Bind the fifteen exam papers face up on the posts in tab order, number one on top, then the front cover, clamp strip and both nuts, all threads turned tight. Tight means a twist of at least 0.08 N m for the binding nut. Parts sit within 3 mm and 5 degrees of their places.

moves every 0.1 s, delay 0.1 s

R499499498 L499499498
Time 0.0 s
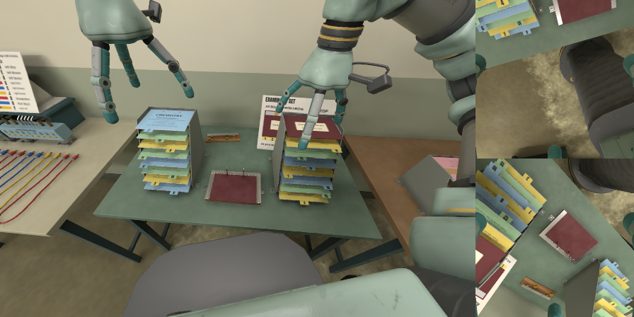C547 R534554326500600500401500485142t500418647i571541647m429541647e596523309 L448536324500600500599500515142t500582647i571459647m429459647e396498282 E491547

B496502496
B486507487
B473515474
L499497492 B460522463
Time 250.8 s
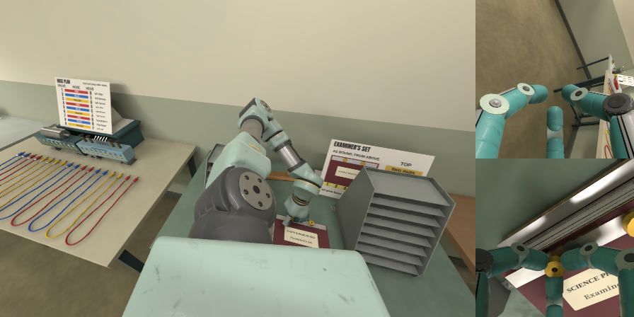C542 R550660328500600500521500402015t500484632i514507632m487507632e510563369 L377642163406534508466406503017t500517647i514491647m485492647e478618106 E414542

R501498499500575500500
R500498499500576500500
R501499499500576500500
R501498499500576500500
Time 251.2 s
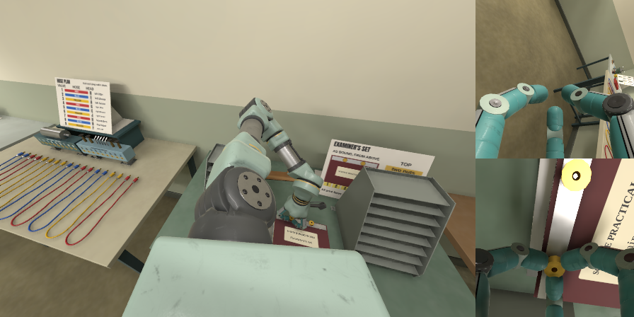C542 R550660328500600500435500424015t500484632i513507632m487507632e510563369 L377642163406534508466406503017t500517647i514491647m485492647e478618106 E414542

R501498499500576500500t500503498i495498497m505496497
R501498499500576500500t500501499i498499499m502499499
R500499499500572500500t500499500i501500500m499500500
R501499499500553500500t500498500i502501500m498501500
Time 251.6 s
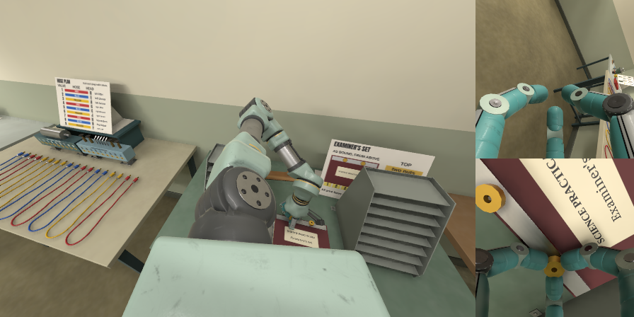C542 R550660328500600500400500496016t500484632i514507632m486508633e510562369 L377642163406534508466406503017t500517647i514491647m485492647e478618106 E414542

R501499499500531500500t500497500i503502500m497501500
Rt500496500i504503500m497502500
Rt500496500m496502499
R500499500m498502499
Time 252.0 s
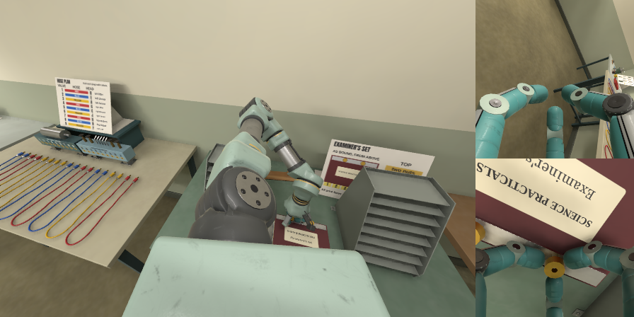C542 R550660328500600500405500532024t500480632i517509632m483509633e510562370 L377642163406534508466406503017t500517647i514491647m485492647e478618106 E414542

hold
hold
R501499499500477500500
R501499499500455500500
R501499499500436500500
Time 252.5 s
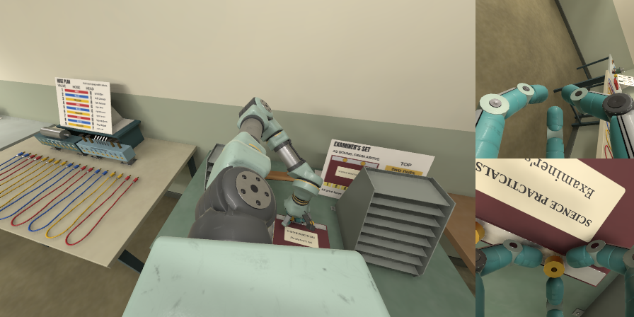C542 R550660328500600500404500529027t500478632i519510632m481511632e510562370 L377642163406534508466406503017t500517647i514491647m485492647e478618106 E414542

R501499499500429500500
R501499500500427500500
R500499500500426500500
R500499500500426500500
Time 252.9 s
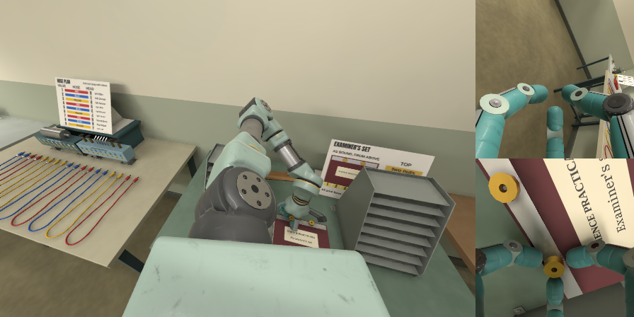C542 R550660328500600500405500468027t500478632i519510632m481511632e510562370 L377642163406534508466406503017t500517647i514491647m485492647e478618106 E414542

R500499499500426500500e498504500 Le500500500
R501499499500426500500
R500499499500425501500
R501499499500424500500
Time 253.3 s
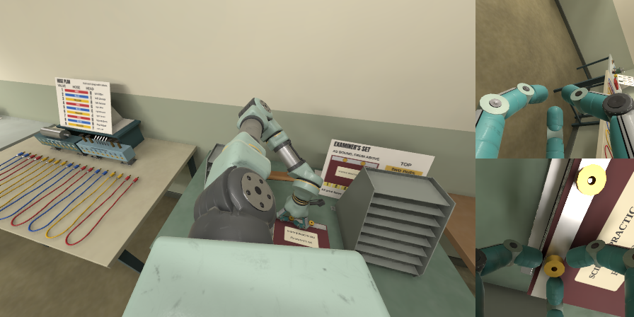C542 R550660328500600500465500406027t500478632i519510632m481511632e509563370 L377642163406534508466406503017t500517647i514491647m485492647e478618106 E414542

R501499499500425500500
R501499499500426500500
R501499499500426500500
R501499500500426500500
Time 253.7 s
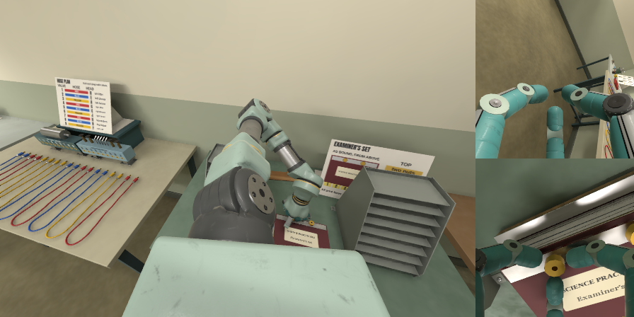C542 R550660328500600500544500410027t500478632i519510632m481511632e509563370 L377642163406534508466406503017t500517647i514491647m485492647e478618106 E414542

R501499500500426501500
R501499500500426501500
R501499500500426501500
R500499499500426500500
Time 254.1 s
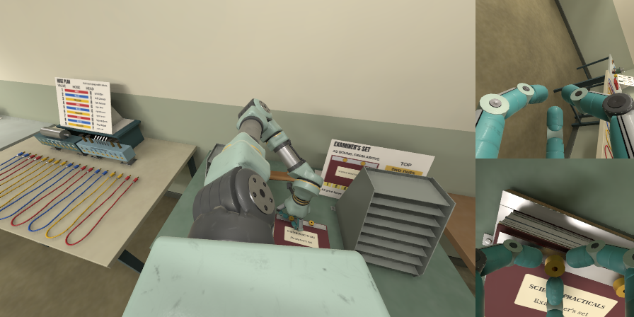C542 R550660328500600500595500470027t500478632i519510632m481511632e509563370 L377642163406534508466406503017t500517647i514491647m485492647e478618106 E414542

R500499499500426500500
R500499499500426500500
R501499499500426500500
R501499499500426500500
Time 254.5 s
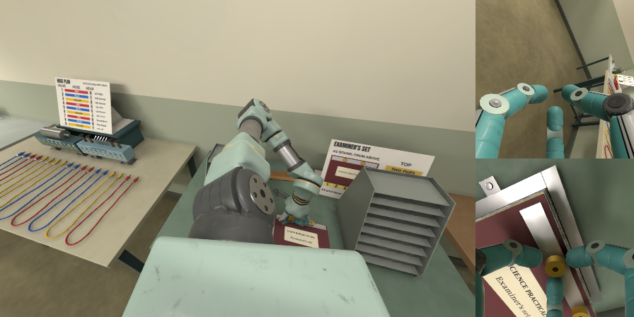C542 R550660328500600500592500539027t500478632i519510632m481511632e509563370 L377642163406534508466406503017t500517647i514491647m485492647e478618106 E414542

R501499499500426500500t500505500i497498500m503498500
R501499499500426500500t500506500i496498500m504498500
R501499500500430500500
R501499500500448500500t500504500i496498500m504498500
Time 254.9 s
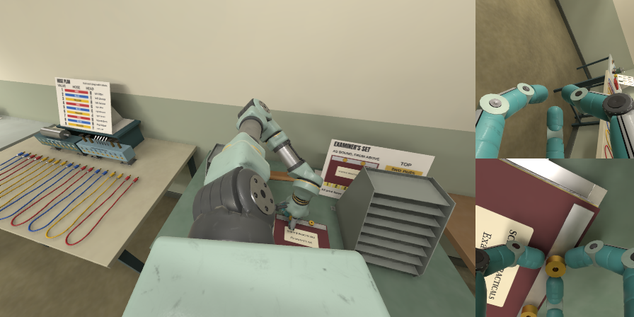C542 R550660328500600500536500593024t500480632i517510632m482510632e509563370 L377642163406534508466406503017t500517647i514491647m485492647e478618106 E414542

Rt500503500i496498500m504498500
Rt500499500i500500501m504497500
Rt500503497i494497496m505497496
Rt500508494i488493491m511493491
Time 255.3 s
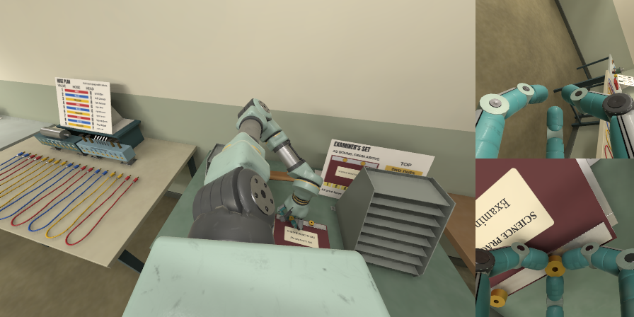C542 R550660328500600500482500598017t500484633i514508633m486508633e509563370 L377642163406534508466406503017t500517647i514491647m485492647e478618106 E414542

Rt500509494i487492490m512494490
R500499499500512500500i489493492m511495492
R501499499500534500500
R501499499500555500500
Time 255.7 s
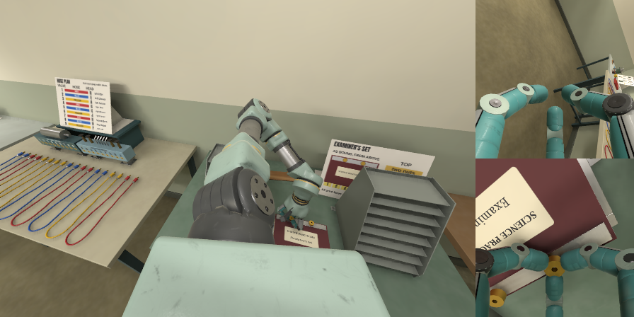C542 R550660328500600500483500599014t500485632i513507632m487507632e509563370 L377642163406534508466406503017t500517647i514491647m485492647e478618106 E414542

R500499499500568500500m510493492
R500499499500573500500t500509495i488493491m511493492
R500499499500575500500t500510494i486492489m513492490
R500499499500575500500t500511493i484491488m514491489
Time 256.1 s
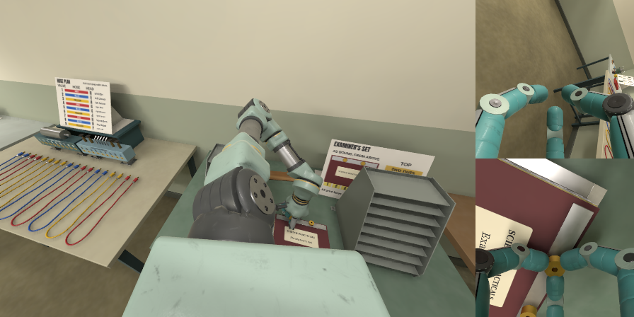C542 R550660328500600499536501593014t500485631i513507632m487508631e509563370 L377642163406534508466406503017t500517647i514491647m485492647e478618106 E414542

R501499499500575500500i484491487m514491488
R501498499501575500500
R501498499501576500500m514490488
R501498499500576500500
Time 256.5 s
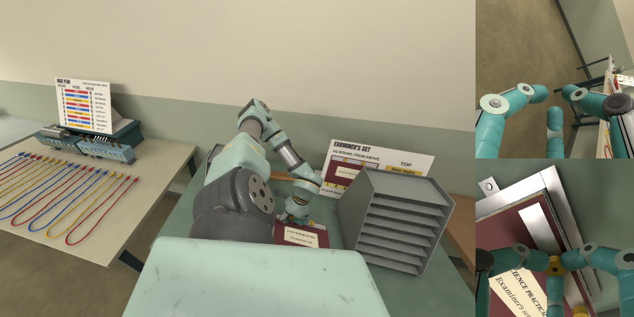C542 R550660328500600499596501528014t500485631i513507632m487508631e509563370 L377642163406534508466406503017t500517647i514491647m485492647e478618106 E414542

R501498499500576500500
R501498499500575500500
R500498499500575500500
R500498499500569500500
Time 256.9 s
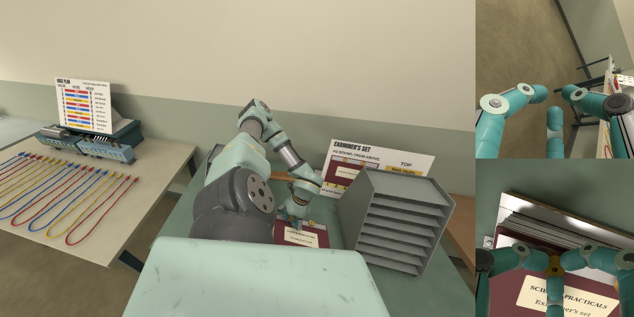C542 R550660328500600500586500449014t500485632i513507632m487508631e509563369 L377642163406534508466406503017t500517647i514491647m485492647e478618106 E414542

R500498499500558500500
R500498499500547500500
R500498499500540500500
R501498499500537500500
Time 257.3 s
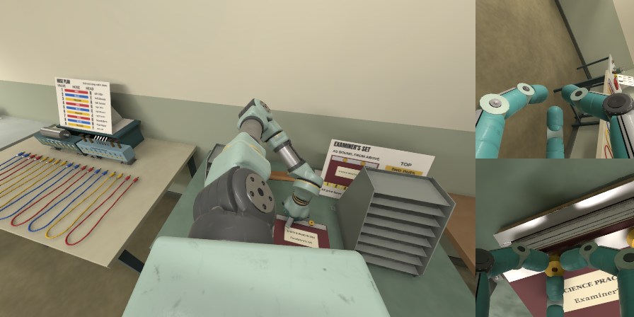C542 R550660328500600500534500406014t500485632i513507632m487508631e509563369 L377642163406534508466406503017t500517647i514491647m485492647e478618106 E414542

R501498499500536500500
R501498499500535500500
R501498499500535500500
R500498499500535500500
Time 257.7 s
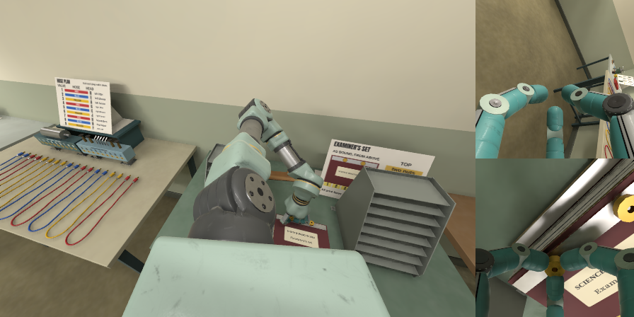C542 R550660328500600500500500400014t500485632i513507632m487508631e509563369 L377642163406534508466406503017t500517647i514491647m485492647e478618106 E414542

R500498499500536500500
R500498499500536500500
R501498499500536500500
R501498499500535500500
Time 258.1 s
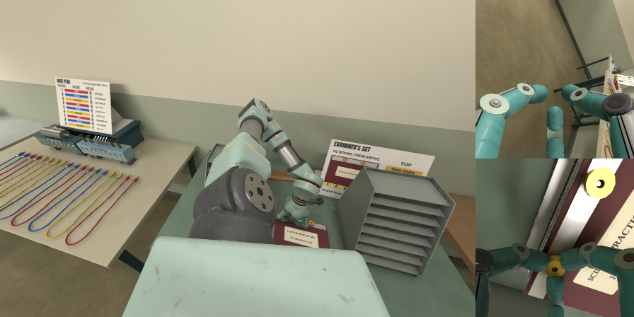C542 R550660328500600500458500409014t500485632i513507632m487508631e509563369 L377642163406534508466406503017t500517647i514491647m485492647e478618106 E414542

R501498499500535500500
R501498499500532500500
R501498499500525500500
R501498499500519500500
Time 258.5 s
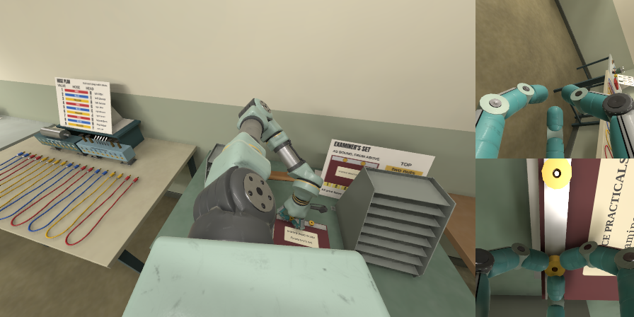C542 R550660328500600500430500428014t500485632i514506632m488509631e510563369 L377642163406534508466406503017t500517647i514491647m485492647e478618106 E414542

R501498499500514500500i483493486m513488488
R501498499500513500500
R501499499500497500500
Ri482494486m512487488
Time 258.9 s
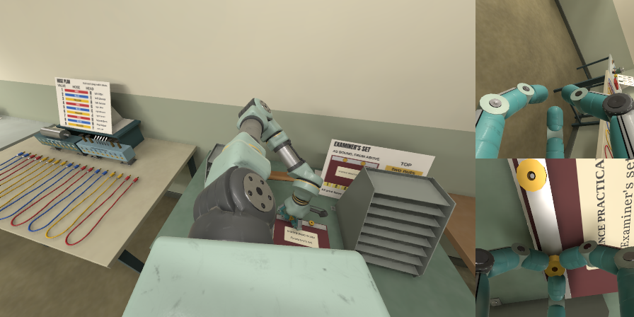C542 R550660328500600500416500446015t500485632i515505632m488509632e509563369 L377642163406534508466406503017t500517647i514491647m485492647e478618106 E414542

hold
hold
hold
Rt500506496i490497493m508493494
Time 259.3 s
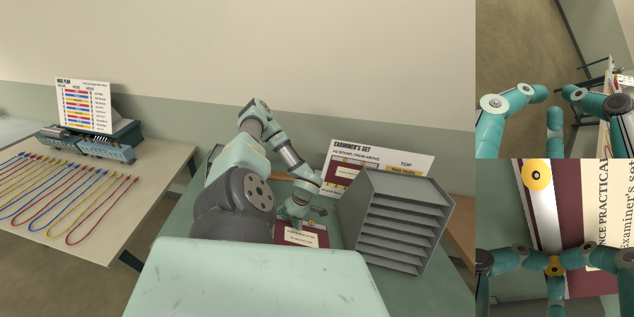C542 R550660328500600500419500441015t500485632i514506632m488509632e509563370 L377642163406534508466406503017t500517647i514491647m485492647e478618106 E414542

Rt500501500i499499500m501499500
Rt500499500i501501500m499501500
Rt500497500i502501500m498501500
Rt500496500i503502500m497501500
Rt500493500i505504500m494502500
Rm494502500
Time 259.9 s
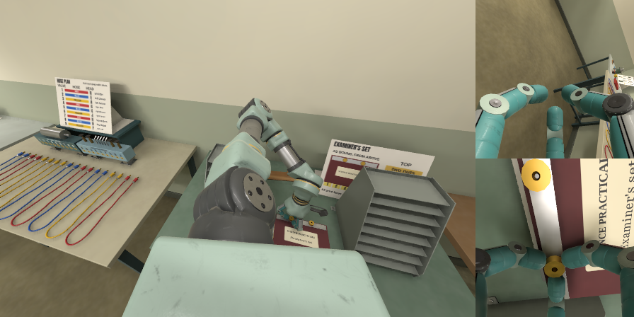C542 R550660328500600500419500441021t500481632i517507632m485510632e509563370 L377642163406534508466406503017t500517647i514491647m485492647e478618106 E414542

Rt500497500i503503500
Rt500499500i501502500
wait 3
R500494500i501501500
R501489500t500496500i504503500m496501500
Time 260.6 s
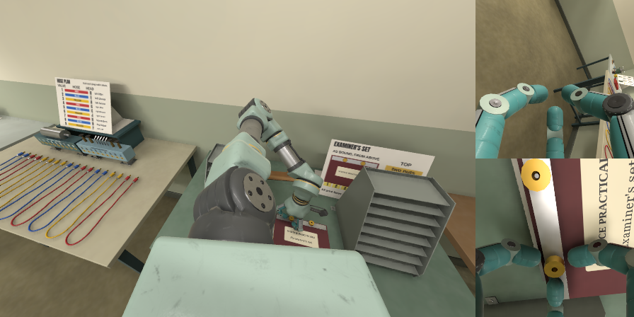C542 R550660328500600500419500441031t500476632i520511632m480512632e509563370 L377642163406534508466406503017t500517647i514491647m485492647e478618106 E414542

R501478503t500495500i505503500m495502500
R503468506t500496500i503502500m496502500
R503460511t500496500i503502500m497502500
R505458514t500498500
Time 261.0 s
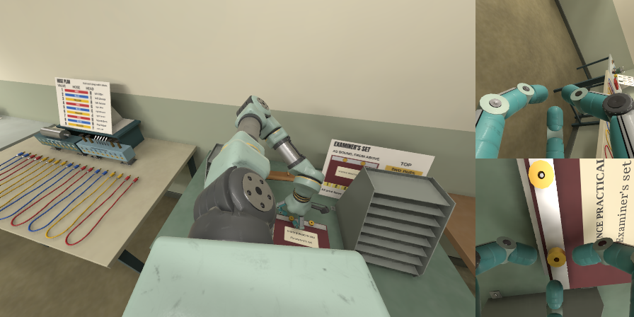C542 R550655329500600500419500441040t500472632i524514632m476514632e507560370 L377642163406534508466406503017t500517647i514491647m485492647e478618106 E414542

R504464514
R504472511e488485501 Le500500500
R502483506
hold
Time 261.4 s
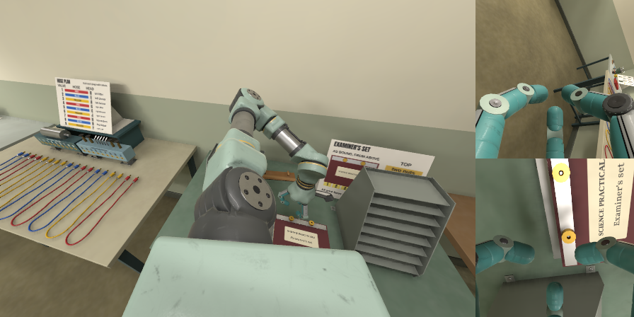C542 R552643333501600500419501441044t500470632i526515632m474515632e501555371 L377642163406534508466406503017t500517647i514491647m485492647e478618106 E414542

R501496500
hold
hold
hold
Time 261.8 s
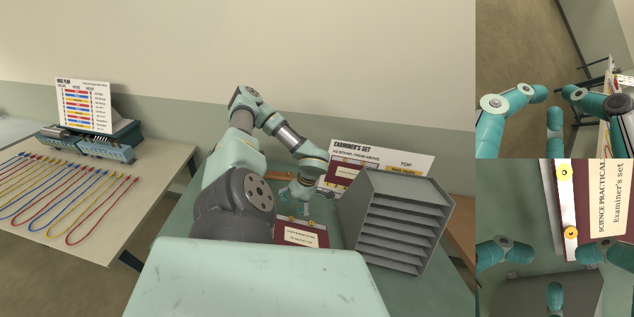C542 R552641334500600500419500441044t500470632i526515632m474515632e501553371 L377642163406534508466406503017t500517647i514491647m485492647e478618106 E414542

hold
hold
R502500500
hold
hold
R501499500
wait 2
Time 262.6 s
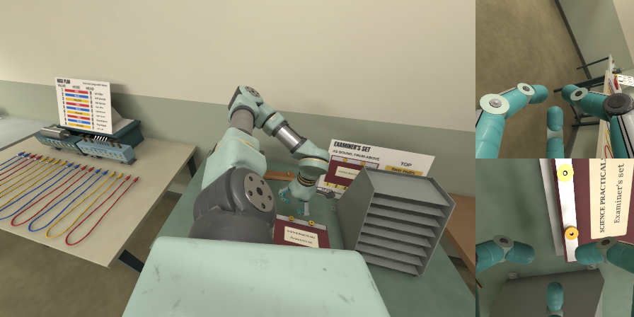C542 R552642334500600500419500441044t500470632i526515632m474515632e501553371 L377642163406534508466406503017t500517647i514491647m485492647e478618106 E414542

hold
hold
hold
hold
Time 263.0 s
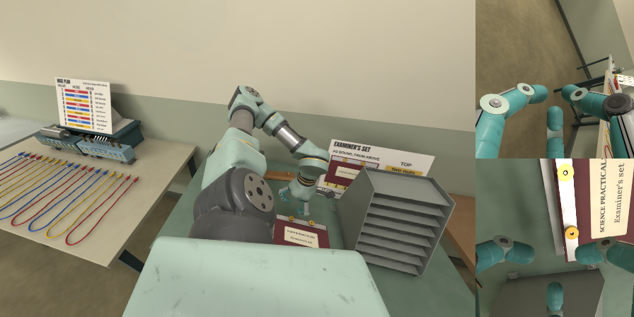C542 R552642334500600500419500441044t500470632i526515632m474515632e501553371 L377642163406534508466406503017t500517647i514491647m485492647e478618106 E414542

done
